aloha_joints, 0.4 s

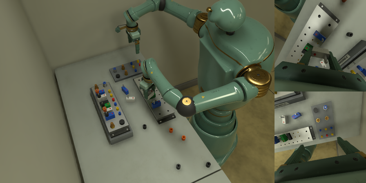R joints 106 67 -85 106 139 -124 76, 463 -361 1032, 0 0 -100, 11 -99 0, 110. L joints 89 3 -85 84 117 -114 58, 465 -52 922, 0 0 -100, 86 51 0, 51. Torso joints 291. Camera 722 759 1920, -15 -64 -75, -96 28 -5
[1.555, 0.046, -1.478, 1.458, 2.046, -1.997, 1.017, 0.46, 1.845, 1.170, -1.487, 1.844, 2.420, -2.163, 1.324, 1.00, 0.291]

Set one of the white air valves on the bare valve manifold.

[1.495, 0.037, -1.469, 1.516, 2.003, -2.020, 0.783, 0.37, 1.845, 1.170, -1.487, 1.844, 2.419, -2.163, 1.324, 1.00, 0.291]
